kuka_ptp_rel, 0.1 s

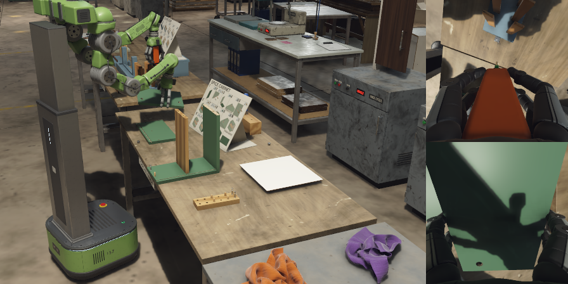R joints -6 -6 53 67 141 148 70, 493 -72 132, -5 32 -94, 45 85 27, 126, tips 19 -86 138, 18 85 139, -18 85 139, -18 -86 138. L joints 0 30 67 18 115 154 -63, 622 199 294, 0 0 -100, 100 3 0, 35, tips 20 24 145, 18 -26 146, -18 -25 146, -18 26 146. Torso joints 754. Base. Camera -985 -2357 988, 58 72 -39, 78 -63 0

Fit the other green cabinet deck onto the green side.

R: PTP_REL {A1 0.69, A2 -2.03, A3 2.41, A4 0.49, A5 -2.93, A6 1.33, A7 -0.81}
L: PTP_REL {A1 -0.01, A2 0.09, A3 -0.14, A4 0.02, A5 0.03, A6 -0.04, A7 0.04}
L: GRIP(20.1)
